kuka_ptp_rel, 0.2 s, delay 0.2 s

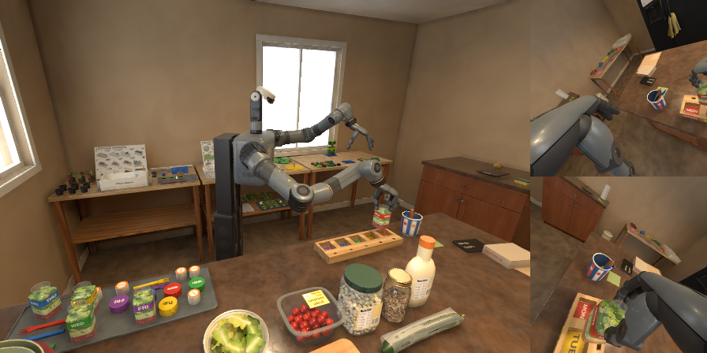R joints 51 41 -42 92 44 -73 37, 690 -131 193, -2 2 -100, 98 21 -2, 41, tips 17 16 124, 26 74 125, 6 73 124, -13 42 57. L joints 68 62 -36 113 65 -96 56, 600 171 409, 0 0 -100, -100 0 0, 96, tips 17 13 122, 29 -106 123, 6 -107 125, -18 -107 121. Torso joints 780. Base. Camera 345 -1300 701, -18 93 -32, 98 19 1

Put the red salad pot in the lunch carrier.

R: PTP_REL {A1 0.63, A2 -1.93, A3 -0.77, A4 -3.01, A5 -0.40, A6 1.89, A7 -0.63}
R: GRIP(26.4)
L: PTP_REL {A1 0.07, A2 -0.08, A3 -0.07, A4 -0.02, A5 -0.04, A6 -0.04, A7 0.05}
